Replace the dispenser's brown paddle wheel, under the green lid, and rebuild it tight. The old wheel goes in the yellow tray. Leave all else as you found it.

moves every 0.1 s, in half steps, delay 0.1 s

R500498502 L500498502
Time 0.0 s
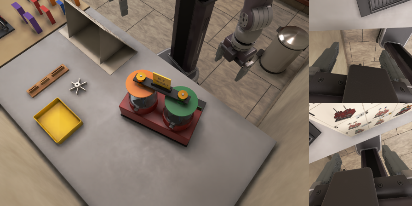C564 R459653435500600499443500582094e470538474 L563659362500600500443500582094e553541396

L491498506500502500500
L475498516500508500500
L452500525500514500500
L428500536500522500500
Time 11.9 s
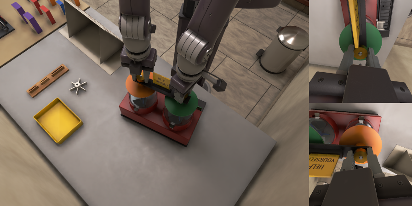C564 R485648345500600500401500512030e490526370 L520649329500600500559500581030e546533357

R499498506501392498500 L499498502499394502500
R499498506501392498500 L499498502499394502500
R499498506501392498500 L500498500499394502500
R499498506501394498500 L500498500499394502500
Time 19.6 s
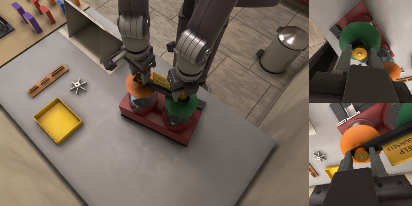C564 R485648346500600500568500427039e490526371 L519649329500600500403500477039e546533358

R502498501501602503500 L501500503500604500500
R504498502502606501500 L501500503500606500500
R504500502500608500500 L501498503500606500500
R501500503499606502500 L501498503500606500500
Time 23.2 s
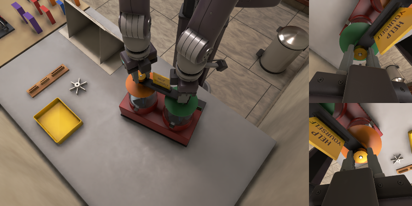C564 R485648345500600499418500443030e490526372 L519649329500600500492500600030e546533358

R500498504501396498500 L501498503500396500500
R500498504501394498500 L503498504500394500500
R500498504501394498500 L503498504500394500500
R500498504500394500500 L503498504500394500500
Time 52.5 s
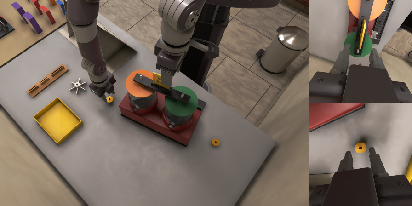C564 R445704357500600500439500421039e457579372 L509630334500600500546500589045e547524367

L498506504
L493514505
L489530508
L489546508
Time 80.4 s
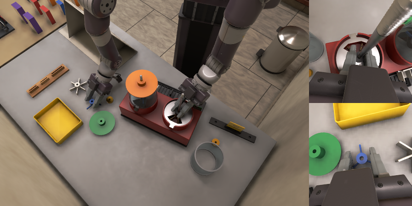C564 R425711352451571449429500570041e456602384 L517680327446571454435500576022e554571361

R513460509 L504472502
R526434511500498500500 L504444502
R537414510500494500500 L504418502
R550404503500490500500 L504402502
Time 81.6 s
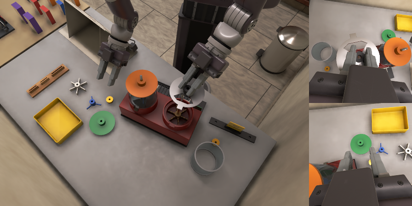C564 R452662351462571440416500554041e470553378 L521634324448571452431500573022e566528372

R569420470500478500500 L574506435500466500500
R576428470500474500500 L579512433498464499500
R584436471498472499500 L575508437498466499500
R594454474498470499500 L560506454498472499500
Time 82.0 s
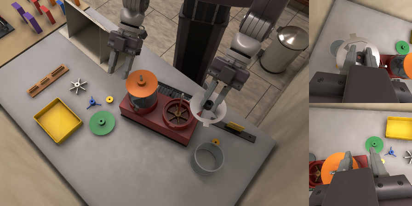C564 R468644345472571435408500540041e483534379 L536634310461571441416499554022e571529368

R604472477500468500500 L540502471498482499500
R608496483500466500500 L521500486500490500500
R607516488498466499500
R598540497499470497500 L500498500
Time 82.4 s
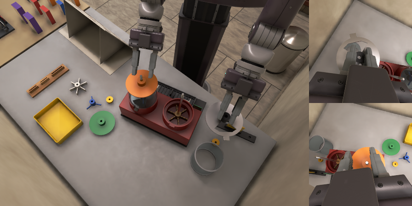C564 R490638340487571431402499518041e498528379 L545636303470571436409500541022e573531365

R591560506501472498500
R578574511501476498500
R562584516498480499500
R544592516498486499500
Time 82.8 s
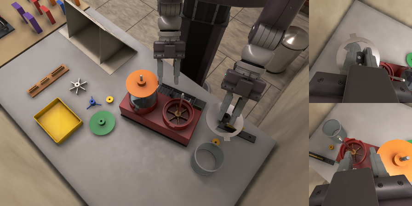C564 R510650339502571430400500498041e510541374 L545636302471571436409500541022e573531365

R527596514501492498500
R515578510
R509552509500496500500
R504526506500498500500
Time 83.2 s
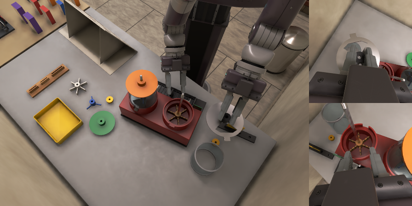C564 R517670341507571430400500491041e516561370 L545636303471571436409500541022e573531365

hold
R501500503
hold
hold
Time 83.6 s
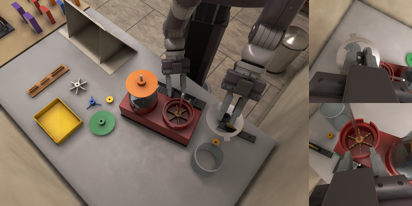C564 R517673342507571430400500490041e517565370 L545636303471571436409500541022e573531365

R499498502 L499498502
hold
R496498503 L496498503
hold
hold
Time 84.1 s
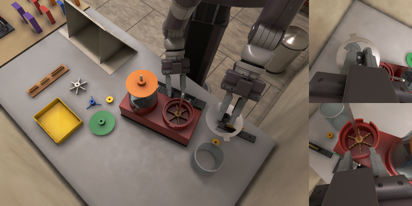C564 R517673342507571430400500490041e517565370 L545636302471571436409500541022e573531365

hold
R503504490
R505510473
R507520456
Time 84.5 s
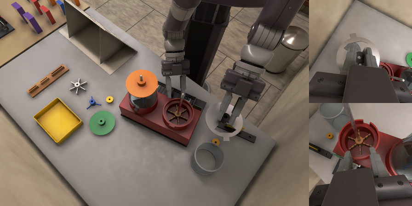C564 R517674340507571430400500490041e516565369 L545636303471571436409500541022e573531365

R508530446
R509534448
R506534458
R502522474
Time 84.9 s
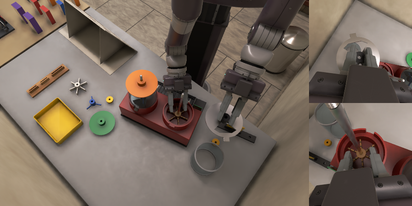C564 R519681328507571429400500490041e516571367 L545636302471571436409500541022e573531365

R502512487
hold
hold
R499498502500498500472
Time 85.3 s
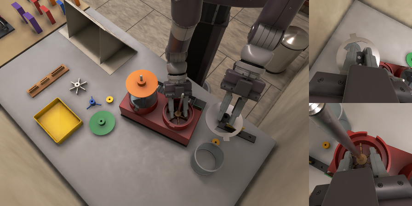C564 R519684325507571430400500490041e516574366 L545636303471571436409500541022e573531365

hold
hold
hold
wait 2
R501486503
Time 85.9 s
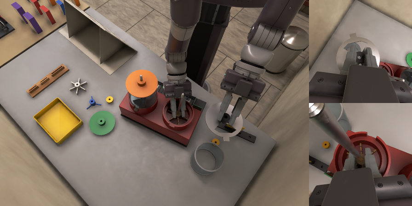C564 R519684325508571430401500489022e515574366 L545636302471571436409500541022e573531365

R501468503
R499438502
R499412502
R499398502
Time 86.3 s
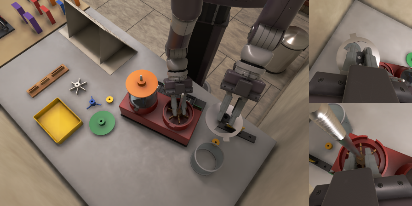C564 R519677325508571430401500489022e515567366 L545636302471571436409500541022e573531365

R499392502
R500392500
R500392500
R499392502
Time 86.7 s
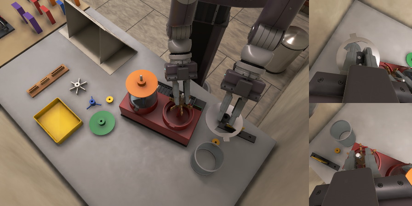C564 R519654325508571430401500489022e514544371 L545636302471571436409499541022e573531365

R495396502500502500500
R475422501500508500500
R451448499500514500500
R421482500500520500500
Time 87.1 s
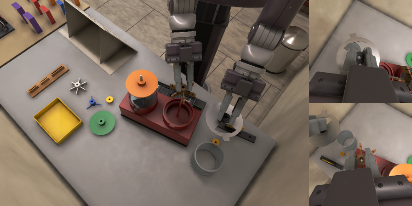C564 R517633326506571430400500492022e511524382 L545636303471571436409500541022e573531365

R400510502500526500500
R391522502499528502500
R388524503499530502500
R389526506499530502500
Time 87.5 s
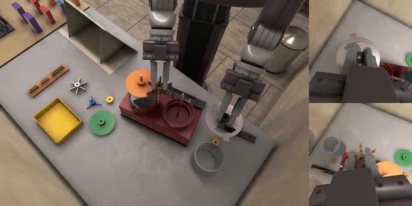C564 R497633326494571430400500509022e500524381 L545636302471571436409500541022e573531365

R393528508499530502500
R393532506499528502500
R394538504499528502500
R399546504500526500500
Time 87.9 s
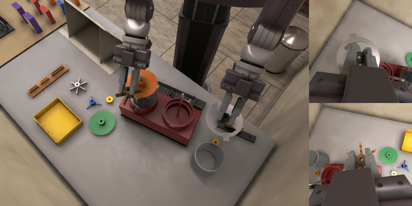C564 R472640326479571433405501530022e488531378 L545636303471571436409500541022e573531365

R404552507500524500500
R409558507499522502500
R411564506501520503500
R411564506501518503500
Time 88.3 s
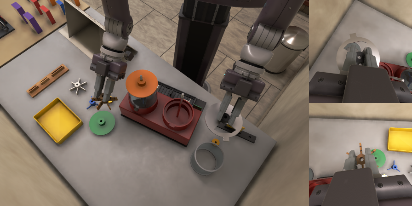C564 R451651327468571437411501546022e475542375 L545636302471571436409500541022e573531365

R411564506500518500500
R414564505500518500500
R414564505499516502500
R413566507499516502500
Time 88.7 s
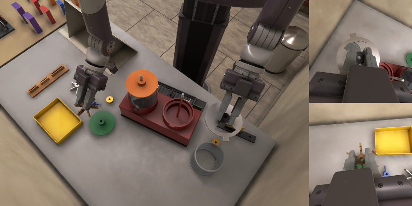C564 R431666328460571442418501558022e463558374 L545636303471571436409500541022e573531365

R414564505500516500500
R414564505500514500500
R414564505499512502500
R416562506499512502500
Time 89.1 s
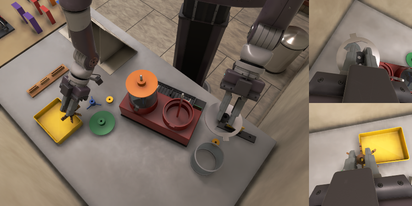C564 R411681328454571447425501567022e454575377 L545636303471571436409500541022e573531365

R420558506500512500500
R439546505502510501500
R461530505
R482512504499504502500
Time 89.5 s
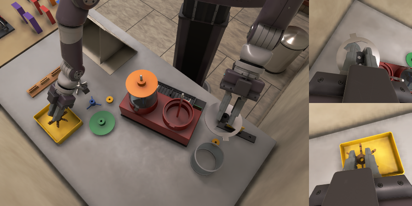C564 R394694329449571451431500572022e449592381 L544636303471571436409500541022e573531365

hold
hold
hold
hold
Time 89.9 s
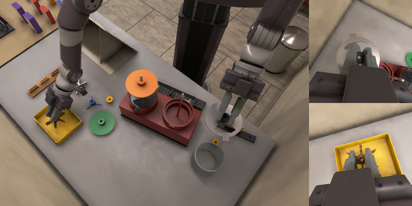C564 R392696330448571452432500574022e448596382 L545636303471571436409500541022e573531365

R503498499
hold
hold
hold
R501504503
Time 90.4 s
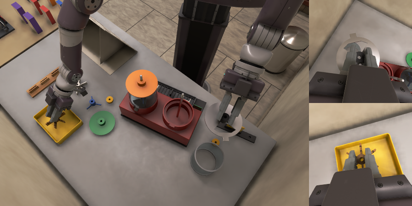C564 R392696329448571452432500574022e449596382 L545636303471571436409500541022e573531365

R498514504
R498526504
R500536504
R501536503e509548509
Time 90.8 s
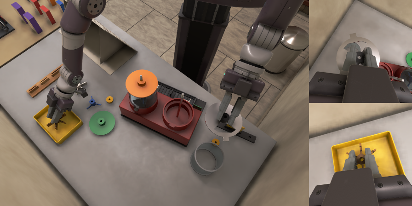C564 R391701330448571452432500574022e449601383 L545636303471571436409500541022e573531365

R502530501
R504518502
R504506502
R504508505
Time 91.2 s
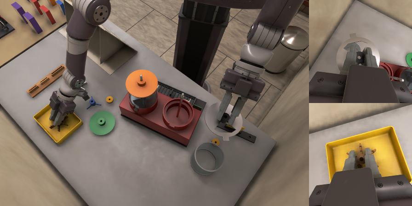C564 R391706329448570452432500574022e451609385 L545635303471571435409500541022e573531366

hold
hold
R503508504501500498518
hold
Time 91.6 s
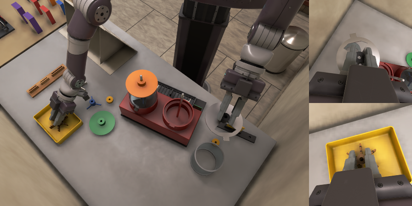C564 R391706329447570452432500574023e451610385 L545636303471571436409500541022e573531365

hold
hold
R506486505
R510472507
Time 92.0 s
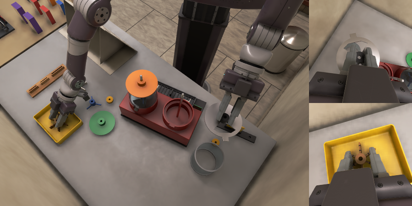C564 R391708330448571452432500574040e451611385 L544636302471571436409500541022e573531366

R515460514500502500500
R524452528500508500500 L504498502
R532456543500516500500
R537474559500524500500
